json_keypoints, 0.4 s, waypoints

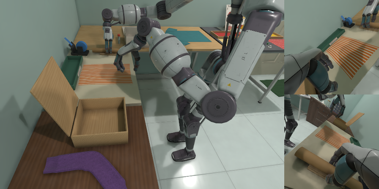R 640 -414 815, 0 0 -100, 10 100 0, 36, tips 22 27 154, 30 83 155, 6 84 155. L 512 46 918, -9 2 -100, -97 24 9, 50, tips 22 -23 153, 30 -93 154, 6 -93 154. Base. Camera 553 828 1384, -12 -76 -64, -99 11 6
{"right": {"points": [639.8, -414.3, 935.3, 636.9, -442.1, 815.4, 642.4, -386.8, 815.3], "thumb": [21.6, 27.4, 153.7], "index": [29.6, 83.1, 155.2], "middle": [6.1, 83.8, 154.7]}, "left": {"points": [523.3, 43.3, 1037.7, 478.5, 54.5, 921.5, 546.2, 37.5, 914.9], "thumb": [21.7, -22.7, 153.0], "index": [29.7, -93.0, 154.4], "middle": [5.8, -93.5, 154.2]}, "base": [0.0, 0.0, 0.000]}

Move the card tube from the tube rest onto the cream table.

{"right": {"points": [639.7, -414.4, 937.8, 637.6, -433.9, 817.9, 641.5, -395.2, 817.8], "thumb": [22.4, 41.1, 150.7], "index": [29.6, 74.1, 152.4], "middle": [6.0, 80.6, 153.4]}, "left": {"points": [523.3, 43.2, 1037.7, 478.4, 54.5, 921.6, 546.3, 37.5, 914.9], "thumb": [21.7, -22.5, 152.8], "index": [29.7, -93.3, 154.9], "middle": [6.0, -93.6, 154.0]}, "base": [0.2, -0.1, 0.000]}
